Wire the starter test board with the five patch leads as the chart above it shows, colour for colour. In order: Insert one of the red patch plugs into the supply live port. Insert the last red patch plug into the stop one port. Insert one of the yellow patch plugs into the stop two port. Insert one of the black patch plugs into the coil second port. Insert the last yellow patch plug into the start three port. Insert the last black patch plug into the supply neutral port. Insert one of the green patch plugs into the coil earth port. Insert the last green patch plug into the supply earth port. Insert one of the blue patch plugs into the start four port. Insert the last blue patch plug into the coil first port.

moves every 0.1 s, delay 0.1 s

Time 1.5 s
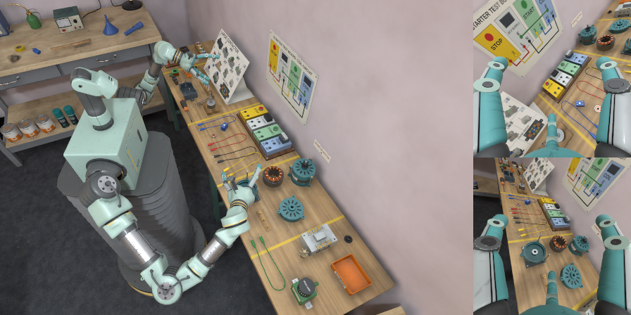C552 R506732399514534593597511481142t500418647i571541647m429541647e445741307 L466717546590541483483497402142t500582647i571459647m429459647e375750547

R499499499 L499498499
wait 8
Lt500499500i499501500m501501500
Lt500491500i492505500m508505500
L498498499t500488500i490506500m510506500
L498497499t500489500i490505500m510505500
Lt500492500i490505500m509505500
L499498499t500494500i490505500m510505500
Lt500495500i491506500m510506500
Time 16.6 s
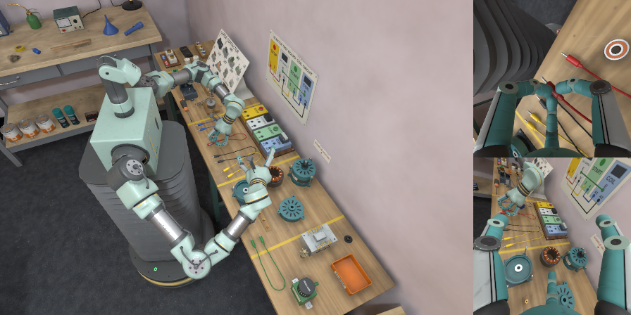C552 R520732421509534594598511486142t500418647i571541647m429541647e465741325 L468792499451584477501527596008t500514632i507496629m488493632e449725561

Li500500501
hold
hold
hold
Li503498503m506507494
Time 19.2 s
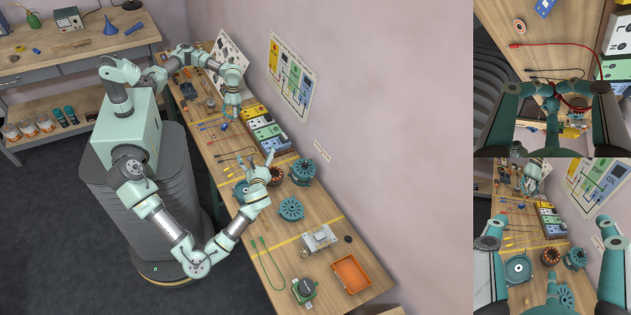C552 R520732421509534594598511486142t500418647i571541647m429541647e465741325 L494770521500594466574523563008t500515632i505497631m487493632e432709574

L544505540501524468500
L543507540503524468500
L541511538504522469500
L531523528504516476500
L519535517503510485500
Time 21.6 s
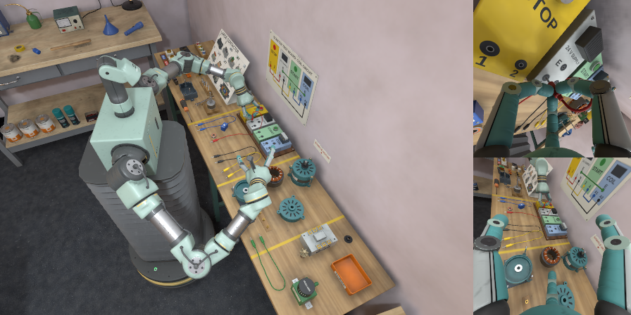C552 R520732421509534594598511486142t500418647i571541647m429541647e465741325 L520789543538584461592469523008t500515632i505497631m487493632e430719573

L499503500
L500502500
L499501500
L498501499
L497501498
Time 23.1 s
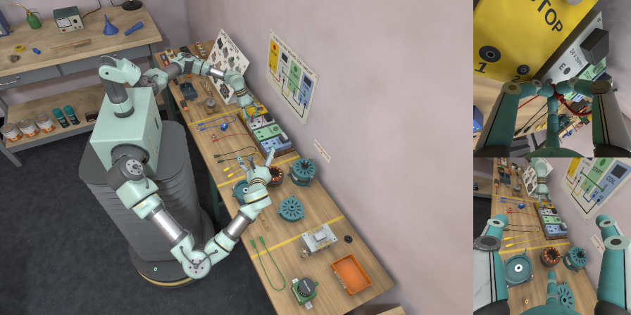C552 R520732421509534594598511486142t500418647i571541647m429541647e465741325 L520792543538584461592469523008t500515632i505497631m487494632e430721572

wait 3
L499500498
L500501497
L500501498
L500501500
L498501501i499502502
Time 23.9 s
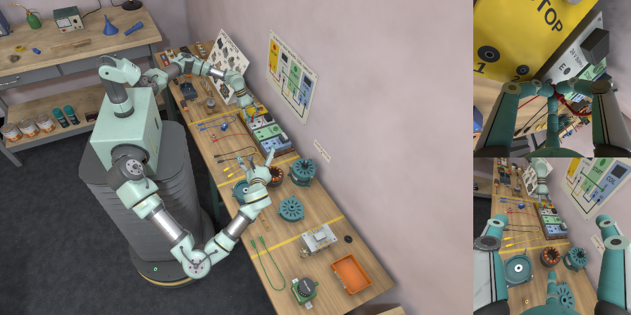C552 R520732421509534594598511486142t500418647i571541647m429541647e465741325 L520792543538584461592469523008t500515632i505497631m487494632e430721572

L497501500i498503501
L496502498
L497502496i497503500
L499502496i496502500
L501502497i496502500
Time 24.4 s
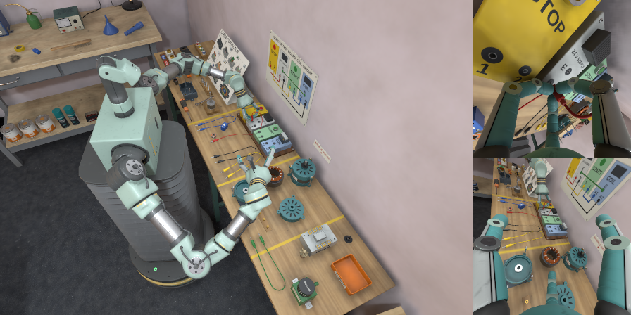C552 R520732421509534594598511486142t500418647i571541647m429541647e465741325 L519793543538584461592469523008t500515632i507497634m487494632e430721572

hold
L500502498
Li502498503
Li502497503
Li503496503
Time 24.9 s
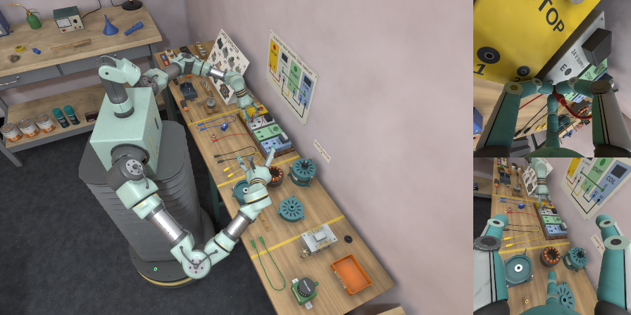C552 R520732421509534594598511486142t500418647i571541647m429541647e465741325 L520793543538584461592469523008t500514632i507497636m487493632e430721572

Li503496503
hold
hold
L499502499
L500503498
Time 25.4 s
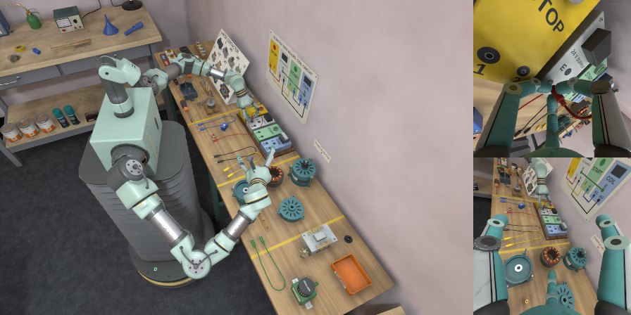C552 R520732421509534594598511486142t500418647i571541647m429541647e465741325 L520793543538584461592469523009t500514632i508495638m487493632e430721572

L500503499
L499503500
L498504501
L497504501
L496505499
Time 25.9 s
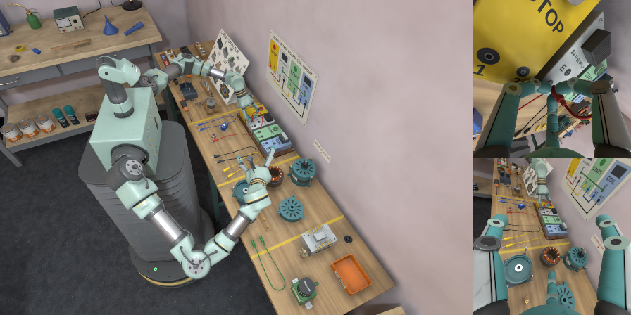C552 R520732421509534594598511486142t500418647i571541647m429541647e465741325 L520793543538584461592469523009t500514632i507494638m487493632e431721572

L496505498i503501502
L498505497i503502502
L499505498500500501500i503502502
L500506499
L499506499i503500503
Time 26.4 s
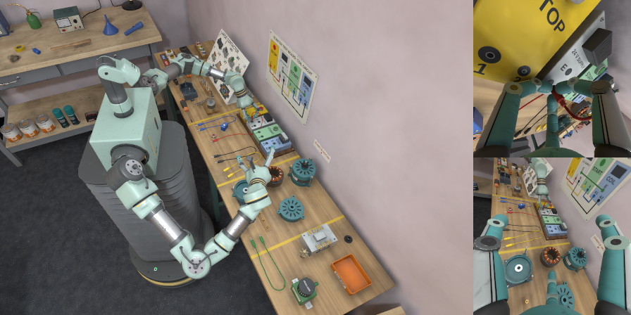C552 R520732421509534594598511486142t500418647i571541647m429541647e465741325 L520793543538584461592469523009t500514632i508496638m487493632e431721572

Li504499503
L499506499
hold
hold
hold
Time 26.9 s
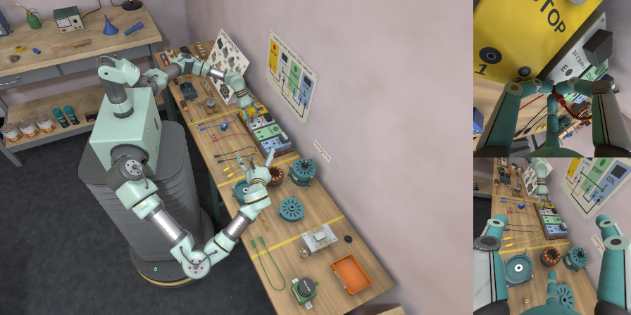C552 R520732421509534594598511486142t500418647i571541647m429541647e465741325 L520793543537585462592470523009t500514632i507496638m487493632e431721572

L499499499
L498492498499500501500e501493501
L495481496499498504500
L491469493498494508500i503497503
L484461487498489516500i501497502
L477463481498484523500i500496502m505505496
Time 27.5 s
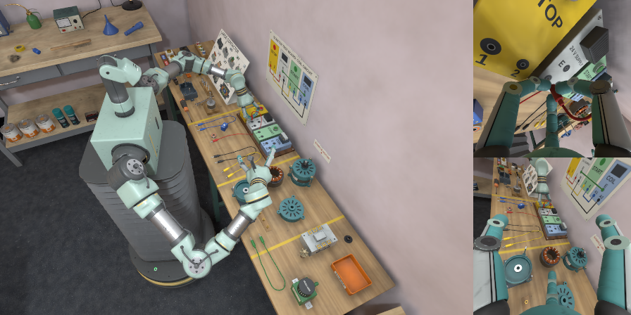C552 R521733421509534593598511486142t500418647i571541647m429541647e465741325 L519789542534586462593474525011t500514632i511495641m488492632e431718573

L472475473499480528500
L469489468500478530500i499499501
L467501464501477532500i499502500m504506496
L467505463503476532500
L466506463505475531500
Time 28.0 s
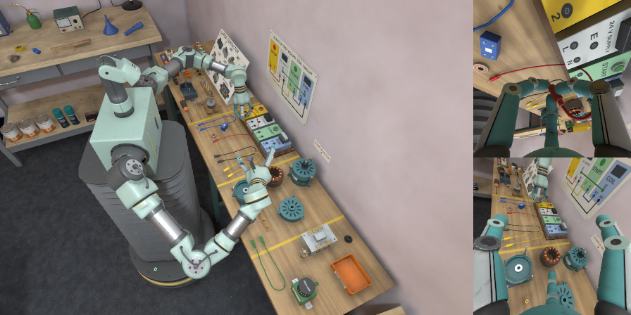C552 R520732421509534594598511486142t500418647i571541647m429541647e465741325 L507780532509594467585510552012t500513631i511491643m488492632e435712572

L466505462507476531500
L465505462509476530500
L466506463511476530500
L465507463513476529500
L466510464513477528500
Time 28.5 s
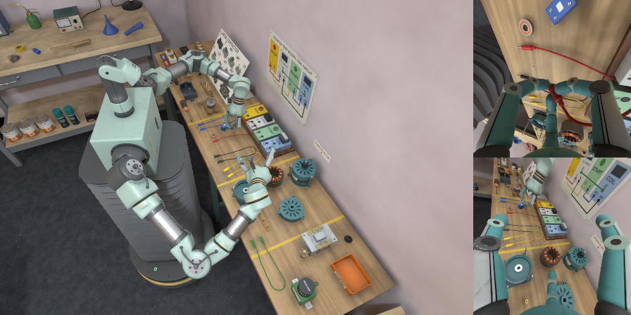C552 R520732421509534594598511486142t500418647i571541647m429541647e465741325 L491783516477594474550534580011t500513631i511492643m488492632e445715567

L467519469512481524500
L469530475511485519500
L474537483508490513500
L479538489505494508500
L485532494502497504500
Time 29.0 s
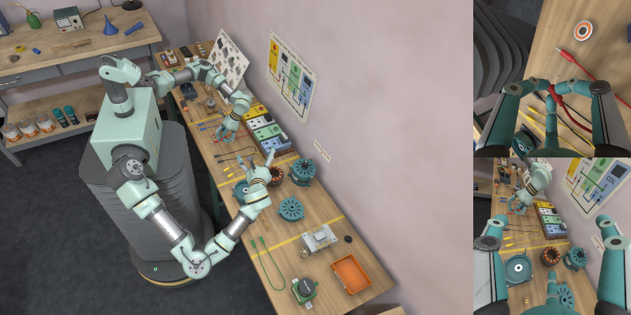C552 R520732421509534594598511486142t500418647i571541647m429541647e465741325 L477793504452586481515530594011t500513631i511492643m488492632e453723559

L489525496501498502500
L493514498501499501500
hold
hold
hold
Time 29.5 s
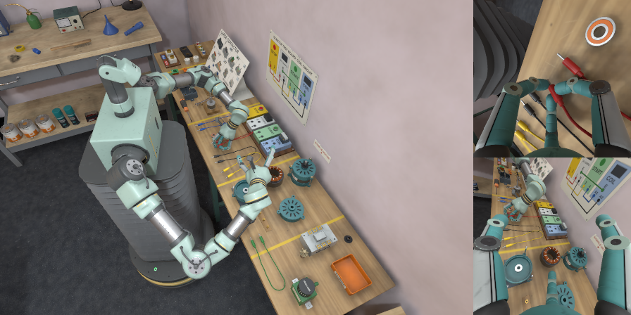C552 R520732421509534594598511486142t500418647i571541647m429541647e465741325 L473803502449584481510528596011t500513631i511492643m488492632e453729557

hold
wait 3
L499501500i500503498
L499504500i499504497
L499506499i499505496
L499506499i498504496
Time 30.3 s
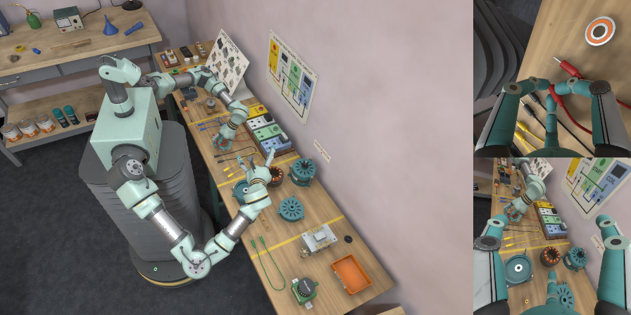C552 R520732421509534594598511486142t500418647i571541647m429541647e465741325 L473804502449584481511528596011t500513631i512494642m488492631e453729557

Li497503497
Li496501499
L499500500
hold
Li499498502
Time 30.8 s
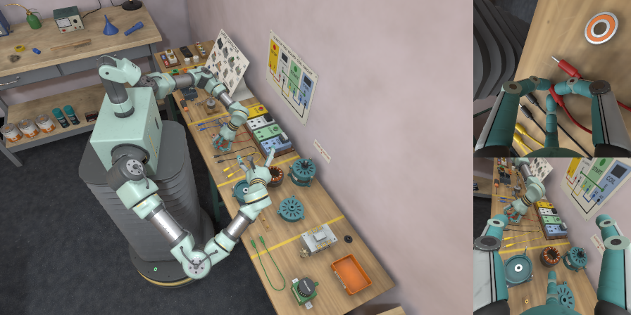C552 R520732421509534594598511486142t500418647i571541647m429541647e465741325 L473805502449584481510528596011t500513631i512495640m488492632e453730556

Li499496503
Li498495503
L498500500t500497498i499499500m502503498
L499502500t500499500i500503498m500501500
L499503500t500502500i502503497m499499500
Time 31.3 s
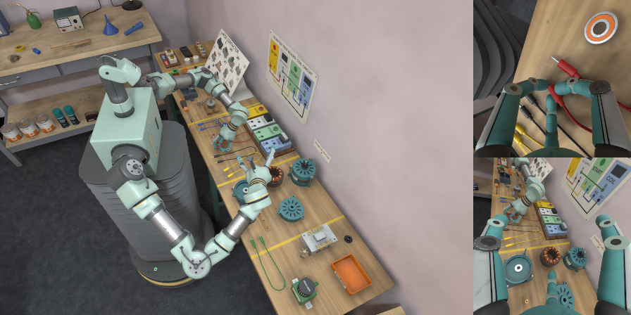C552 R520732421509534594598511486142t500418647i571541647m429541647e465741325 L473806502449584481511528596012t500513631i511491643m488492631e453731556

Lt500503500i503501498m497499500
Lt500504500i504500498m496499500
L499500500t500508501i507497497m493497500
Lt500518503i514491494m487493501
Lt500520503i510493494m486493501
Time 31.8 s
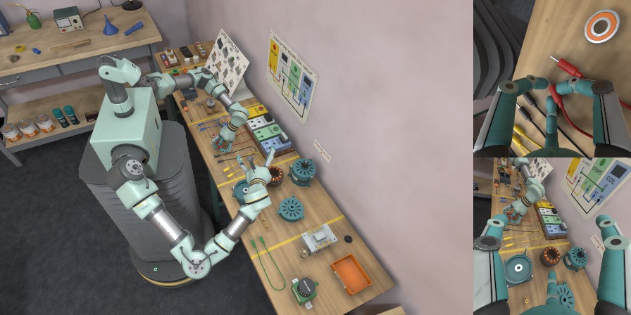C552 R520732421509534594598511486142t500418647i571541647m429541647e465741325 L473806502449584481510528596019t500517631i516492640m484490631e453731556

Lt500518503i505496495m487494500
Lt500511502i499500497m496499501
Lt500500502m501502501
Lt500497502m503503501
Lt500494502i497501500m505504501
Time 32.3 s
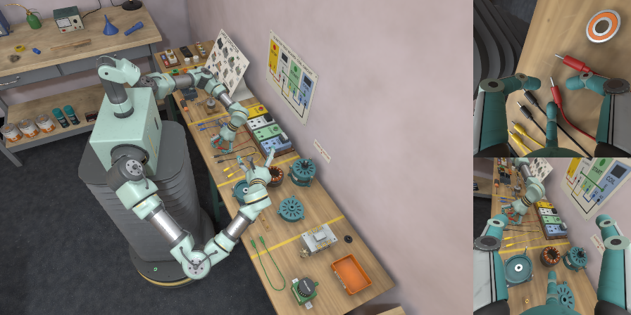C552 R520732420509534594598511486142t500418647i571541647m429541647e465741325 L473806501449584482510527596044t500531631i524486633m474484632e453731556

Lt500491501i495502500
Lt500495501i496503500m504503501
Lt500496500i496502500m504503500
Lt500497500
Lt500496497i493504496m506504496
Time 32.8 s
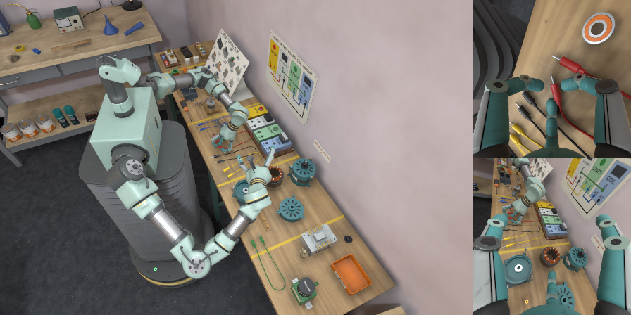C552 R520732421509534594598511486142t500418647i571541647m429541647e465741325 L473806502450585482510526596030t500524633i519489633m480488633e453730556

Lt500490494i486508490m513508491
Lt500488493i484510488m516509489
L498500499t500492497i490506494m510506494
L498493499t500497500i501500504m501503501
L499485500t500501501i509494509m494501504
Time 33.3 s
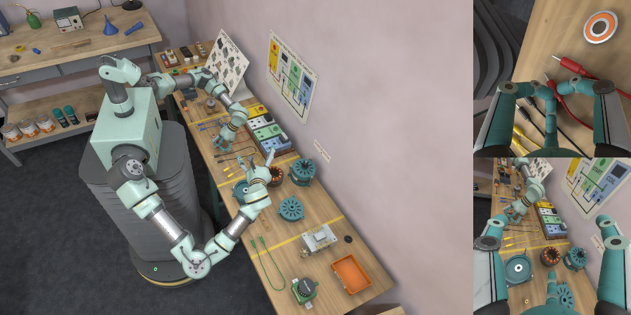C552 R520732421509534594598511486142t500418647i571541647m429541647e465741325 L473806502449584482510527596007t500517630i505498623m491492627e453731556

L506478502t500502501i510494509m493500504
L514475505t500503501i506496504
L518478506t500501502i505497502m497497502
L518484506t500502502i505497501m497497502
L512491504m498498501
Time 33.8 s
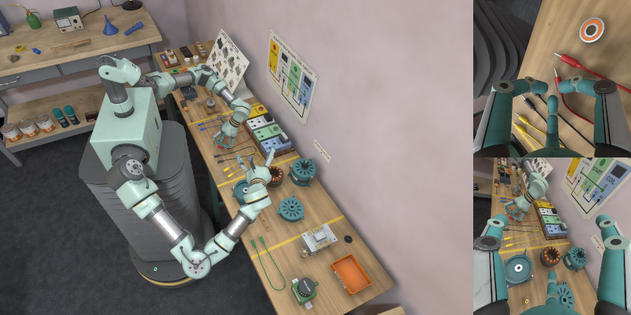C552 R520732421509534594598511486142t500418647i571541647m429541647e465741325 L477799503449584481510528596019t500519632i514492632m485492632e455726556

Lt500501500i502499500
hold
hold
L499498499500503499500
L500498498500507499500
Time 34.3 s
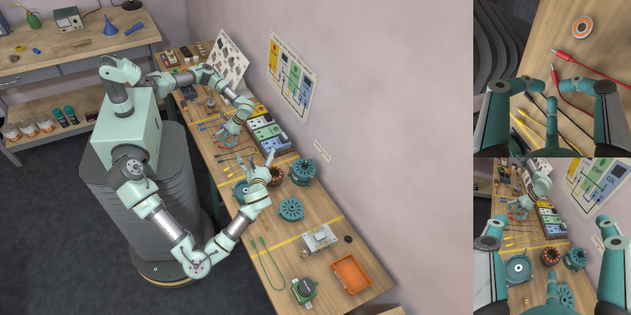C552 R520732421509534594598511486142t500418647i571541647m429541647e465741325 L480797504449584481511528596024t500520633i518490633m483490633e456725556

L501497497500513498500
L501497496501518498500
L501496495501523498500
L501496493501527498500
L501496493501528499500
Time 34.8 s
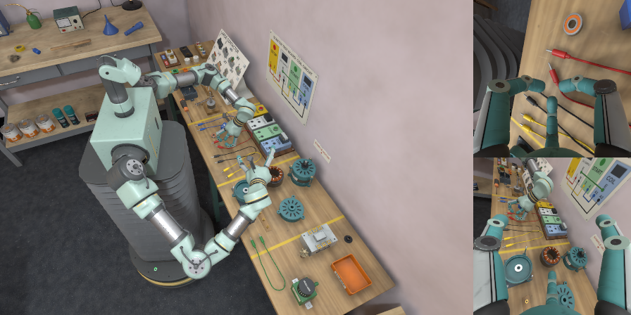C552 R520732421509534594598511486142t500418647i571541647m429541647e465741325 L480796503448585492529527592024t500520633i518490633m483490633e461723553

L501497493501528501500
L502497494501525502500
L501497495501521502500
L501497497500515502500
L499498498500510502500
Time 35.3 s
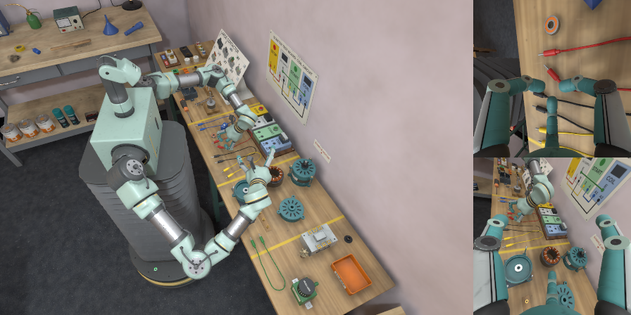C552 R521732421509534594598511486142t500418647i571541647m429541647e465741325 L482795501449585513562526574024t500520633i518490633m483490633e470719544

L500498499500506501500
hold
L499499500
hold
hold
hold
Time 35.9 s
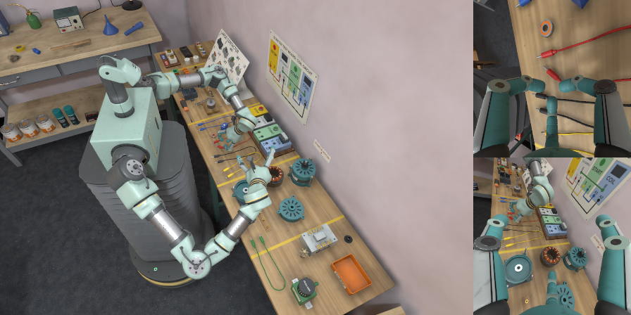C552 R520732421509534594598511486142t500418647i571541647m429541647e465741325 L482795501449584518569527567024t500520633i518490633m483490633e472718542

hold
L498500501
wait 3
L495506502
L490513504
L484522506500499500500
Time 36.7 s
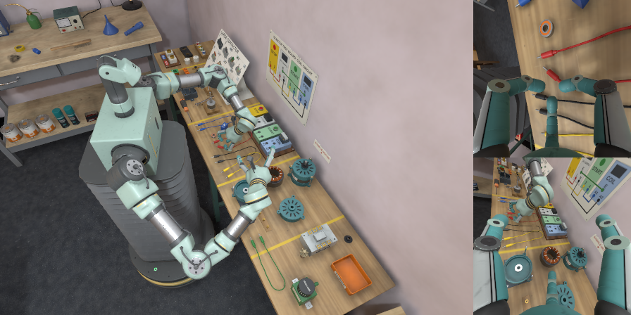C552 R520732421509534594598511486142t500418647i571541647m429541647e465741325 L481796501449584518569527568024t500520633i518490633m483490633e472718542

L481524507
L483523506
L488517504
L494510501
hold
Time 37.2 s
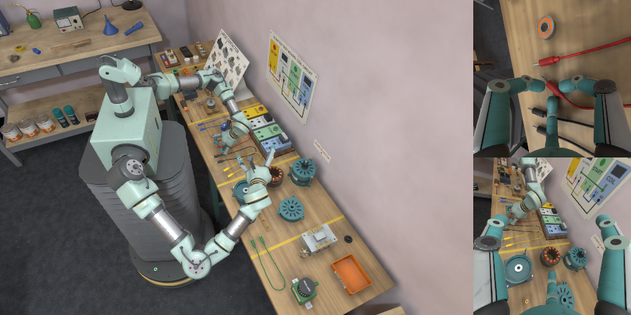C552 R520732421509534594598511486142t500418647i571541647m429541647e465741325 L475805504448584518568527568024t500520633i518490633m483490633e468724544

hold
Lm499500500
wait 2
Lt500495501i496503500m504502501
hold
Lt500495500i496502500m504503500
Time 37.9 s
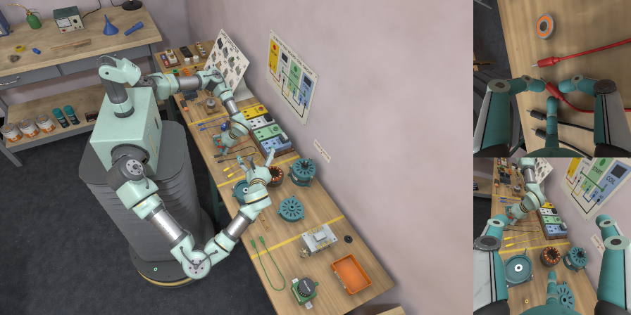C552 R520732421509534594598511486142t500418647i571541647m429541647e465741325 L475806504449584518568526568023t500519632i517490633m484490632e468725544

Lt500496500i495502500m504503500
Lt500496500i495502500m504503500
Lt500500499i498501499m501501499
Lt500499497i496502497m504503496
Lt500498497i495502496
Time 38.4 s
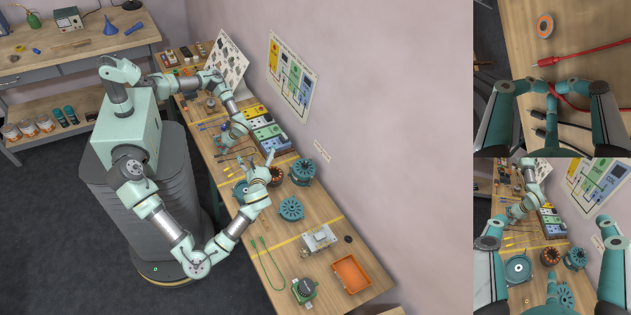C552 R520732421509534594598511486142t500418647i571541647m429541647e465741325 L475806504449584518568527568013t500515633i513493633m488492633e468725544

Li497502498
L499500500i499501500
L499501500
hold
hold
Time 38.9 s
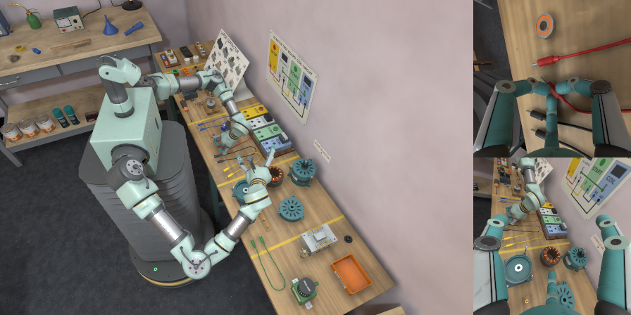C552 R520732421509534594598511486142t500418647i571541647m429541647e465741325 L475806504449584518568527568011t500515632i511494630m489493632e468725544

hold
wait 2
L499499500i500500502m503504497
L500496500
L501491500
L503484499
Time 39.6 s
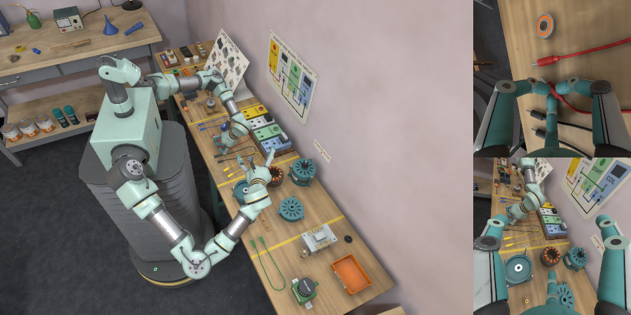C552 R520732421509534594598511486142t500418647i571541647m429541647e465741325 L475806504449584518568527568011t500515632i511494631m489493632e468725544

L502483499t500498499i501499501m501504498
L501488499
hold
Li499500499m502502498
hold
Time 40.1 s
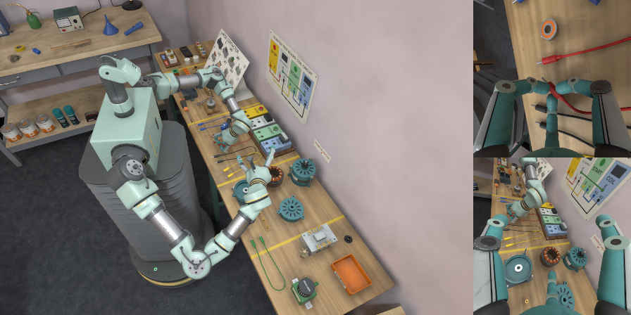C552 R520732421509534594598511486142t500418647i571541647m429541647e465741325 L476802503449584518568527568012t500515632i511494632m488493632e469722545

hold
L501488499i498501499m503504498
L503478499t500497498i498502498m503504497
L504471498t500496498i497502498m504504497
L503474499m505505497
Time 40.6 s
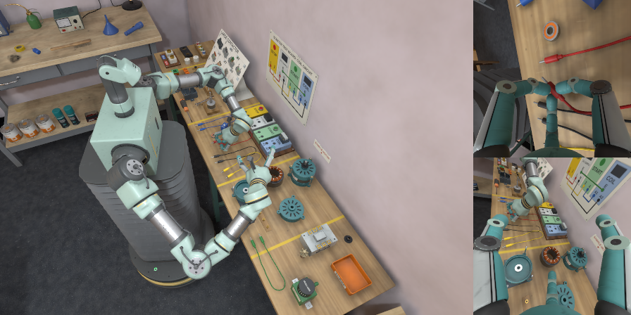C552 R520732421509534594598511486142t500418647i571541647m429541647e465741325 L477798503449584518568527568010t500515632i510495630m488493632e469720545

L501482499t500495497i498501499m506506496
Lt500494497i497501499m507506495
Li498501499
Li499501500m506507494
Lt500494496
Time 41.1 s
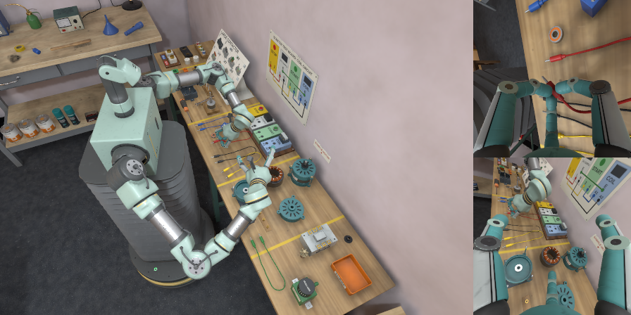C552 R520732421509534594598511486142t500418647i571541647m429541647e465741325 L477792503449584518568527568008t500514632i507496629m489492633e470716546

hold
L499498500t500492494i497502498m509509491
L499495500t500490493i494503497m512511489
L499493500
Lt500490492i496503498m512512488
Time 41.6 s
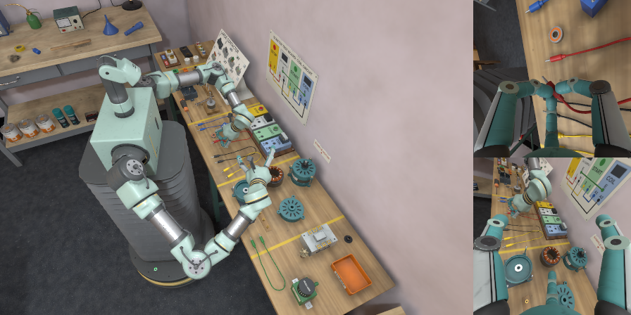C552 R520732421509534594598511486142t500418647i571541647m429541647e465741325 L478792503449584518568527568007t500514632i506497628m489493633e470716545

Li498502500
Lt500489492i500501502
hold
Li501499504m512513487
hold
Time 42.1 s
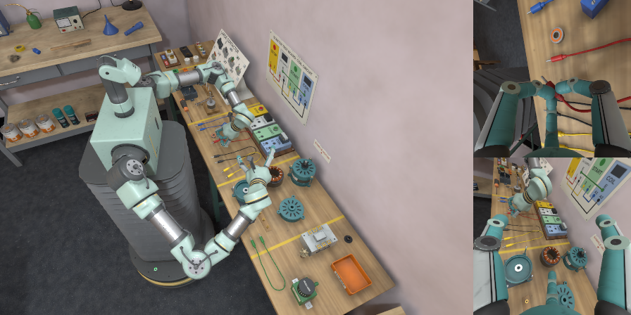C552 R520732421509534594598511486142t500418647i571541647m429541647e465741325 L478791503449584518568527568005t500514632i504498626m489493633e470715546

hold
hold
Lt500489491i501499504m512514486
Li504498506
Li501499505
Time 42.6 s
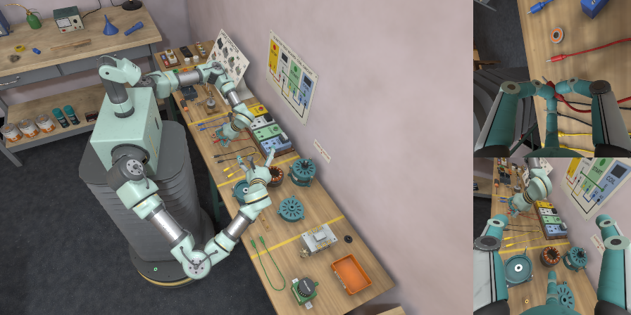C552 R520732421509534594598511486142t500418647i571541647m429541647e465741325 L478791503448584518568527568006t500514633i505497627m489493633e470715546

Li497501502
Li493503501
Li493503501
hold
Li493503500
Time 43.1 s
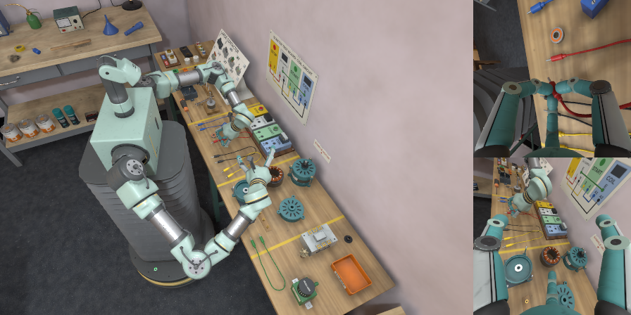C552 R520732421509534594598511486142t500418647i571541647m429541647e465741325 L478791503448584518568527568008t500515633i507496635m488494633e470715546

hold
hold
hold
hold
hold
L503492504498502497500
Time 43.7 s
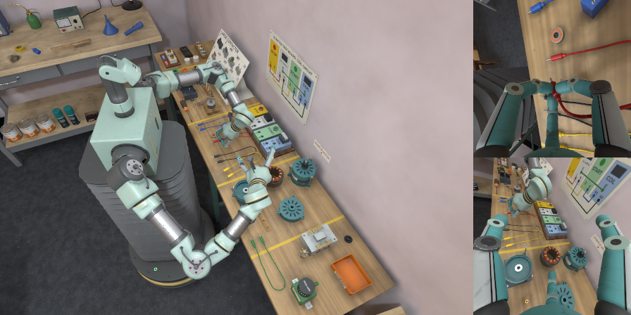C552 R520732421509534594598511486142t500418647i571541647m429541647e465741325 L478791503448584518568527568007t500515633i506496637m488494633e470715546

L508483509494504494500
L515471517490507490500
L520462523487509487500
L527457531484512483500
L533457537482514479500
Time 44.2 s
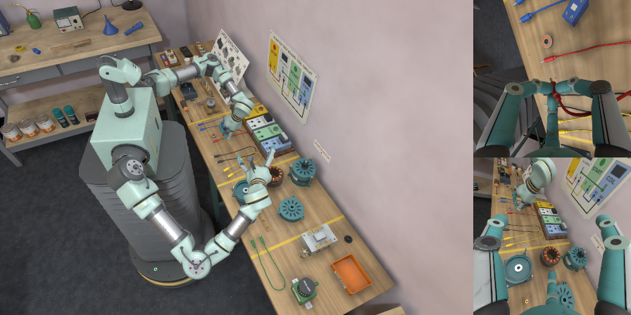C552 R520732421509534594598511486142t500418647i571541647m429541647e465741325 L483781508460591511576526559007t500515633i506496637m488494633e465709552

L541467545482516477500
L546479549483517475500
L549492553484517475500
L550501553486517474500
L549509552488516475500
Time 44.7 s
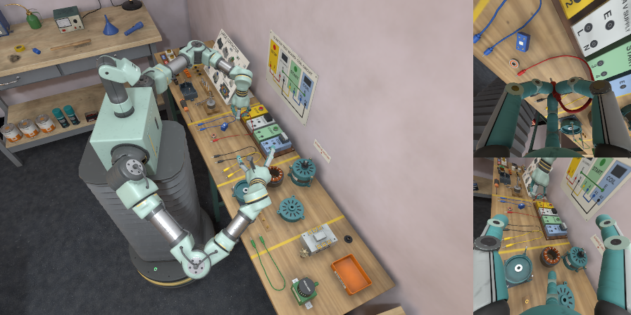C552 R520732421509534594598511486142t500418647i571541647m429541647e465741325 L503771527494599491594509533007t500515633i506496637m488494633e448701567

L545516548490515476500
L532526535493510482500
L518535520496506489500
L506535506
L501528500
